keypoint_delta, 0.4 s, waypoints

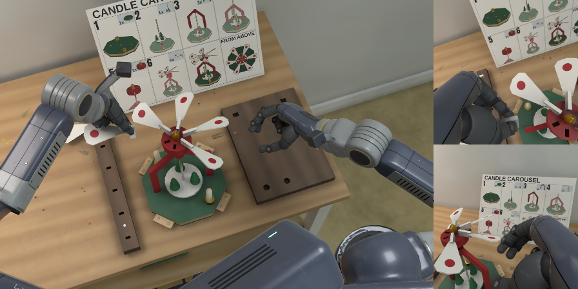R 84 1041 524, -67 74 -12, -32 -14 94, 29, tips 15 25 124, 24 69 125, 6 69 125, -10 40 66, -21 39 59. L -194 1035 547, 45 87 -21, 37 -39 -84, 0, tips 15 -38 125, 16 -54 126, 6 -45 63, -10 -43 56, -22 -42 51. Base. Camera 1307, -1 90 44, 100 1 0

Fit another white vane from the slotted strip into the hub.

R501500501499500503502501495t500500500i500500500m500500500r500500500l500500499 L569518516496492477495496475t501493498i501508498m500501501r500500501l500500500 B501500500
